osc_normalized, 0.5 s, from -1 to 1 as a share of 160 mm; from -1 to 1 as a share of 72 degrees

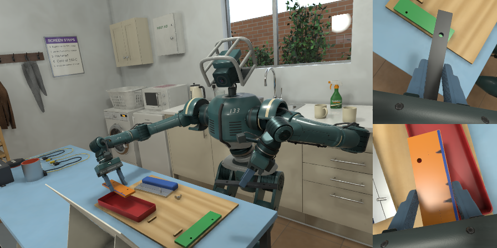R 549 -309 77, 3 51 -86, 100 -8 -1, 52. L 436 263 187, 17 -51 -84, -94 -33 0, 23. Base. Camera 1125 653 599, -72 -64 -25, -64 76 -11

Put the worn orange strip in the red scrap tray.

[0.000, 0.003, 0.000, -0.002, -0.005, 0.001, 0.29, 0.000, 0.000, 0.000, 0.000, 0.000, 0.000, 0.82, -0.016, 0.114, 0.092]
